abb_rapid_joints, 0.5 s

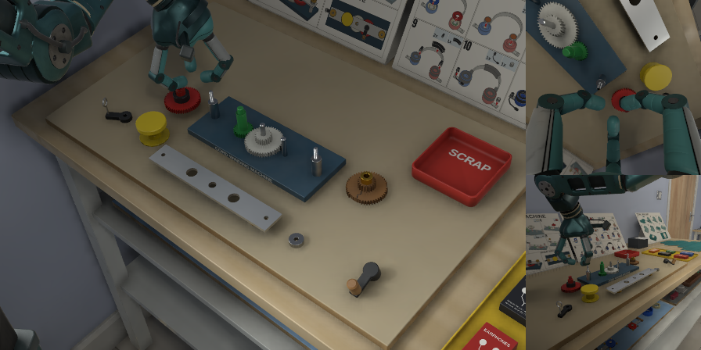R joints 8 26 65 -41 -93 -88, 503 -137 95, 0 -1 -100, 20 98 -1, 26, tips 0 -22 136, 18 10 136, -19 11 136. Torso joints 813. Base. Camera -441 -454 894, 67 16 -72, 13 -99 -9
MoveAbsJ [8.5,25.7,65.3,-40.7,-92.7,-88.2], vmax, fine, tool0;
g_MoveTo 26.4;
Set_thumb [0.0,-21.9,135.7];
Set_index [18.2,10.5,136.1];
Set_middle [-18.7,10.8,135.9];
Set_torso [812.9];
Set_base [0.0,0.0,0.0];

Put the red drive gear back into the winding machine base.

MoveAbsJ [4.1,31.4,50.8,-39.7,-89.8,-77.4], vmax, fine, tool0;
g_MoveTo 25.8;
Set_thumb [0.0,-21.3,136.3];
Set_index [18.0,10.4,136.4];
Set_middle [-18.1,10.0,136.0];
